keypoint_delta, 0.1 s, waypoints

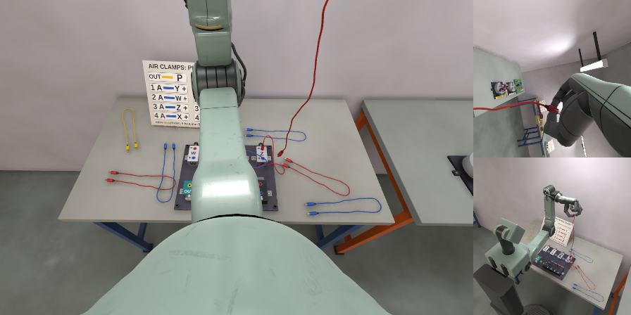R 186 64 383, 60 65 -47, 79 -38 47, 1, tips 23 41 128, 25 68 130, 8 54 76, -13 52 68. Base. Head 0 56. Camera 810, 0 83 56, 100 0 0

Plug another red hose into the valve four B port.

R500500500496502498504498502t501509496i502491495m500499501r500500500 B500500500 E499500
